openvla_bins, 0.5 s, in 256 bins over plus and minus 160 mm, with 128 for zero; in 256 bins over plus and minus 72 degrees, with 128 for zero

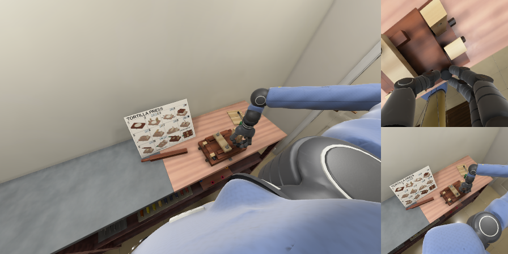R 325 112 857, 1 66 75, 98 15 -14, 17, tips 0 -20 177, 15 20 179, -15 19 179. Base. Head -30 49. Camera 1702, 0 -66 -75

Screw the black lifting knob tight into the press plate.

129 127 129 129 188 197 2 128 130 128 128 127 128 128 127 128 128 128 128 128 128
